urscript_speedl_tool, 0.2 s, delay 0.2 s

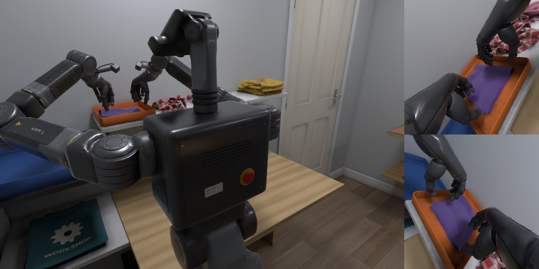R -284 198 997, -13 99 7, -84 -15 52, 40, tips 15 20 124, 21 74 126, 4 74 125, -13 75 122, -27 77 109. L -401 199 927, -1 99 14, 7 14 -99, 40, tips 15 -19 125, 21 -74 125, 4 -75 125, -13 -75 122, -28 -77 109. Base. Camera 1493, -2 35 94, 100 5 0

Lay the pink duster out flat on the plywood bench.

speedl(in_tool([-0.013, -0.014, -0.062, -0.12, 0.02, -0.05]), a=5) # right
rq_move(149) # right
set_thumb([0.000, 0.000, 0.000]) # right
set_index([0.000, 0.000, 0.000]) # right
set_middle([0.000, 0.000, 0.000]) # right
set_ring([0.000, 0.000, 0.000]) # right
set_little([0.000, 0.000, 0.000]) # right
speedl(in_tool([-0.015, 0.013, -0.061, 0.16, 0.01, 0.07]), a=5) # left
rq_move(149) # left
set_thumb([0.000, 0.000, 0.000]) # left
set_index([0.000, 0.000, 0.000]) # left
set_middle([0.000, 0.000, 0.000]) # left
set_ring([0.000, 0.000, 0.000]) # left
set_little([0.000, 0.000, 0.000]) # left
set_base([0.000, 0.000, 0.00])
